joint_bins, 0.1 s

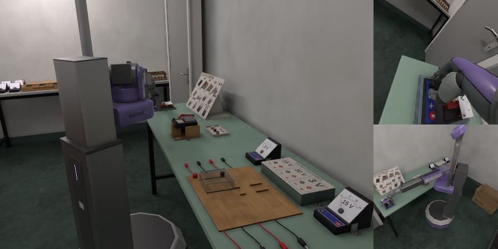R joints -43 78 258 -9 -43 13, 660 569 44, -1 -2 -100, 83 56 -2, 24, tips 14 28 122, 24 67 123, 6 68 123, -8 28 67, -17 31 58. Torso joints 696. Base. Camera -778 -1274 606, 67 68 -31, 71 -71 -4

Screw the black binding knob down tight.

133 128 133 162 119 70 68 128 128 128 128 128 128 128 128 128 127 130 131 128 128 132 128 128 128 128
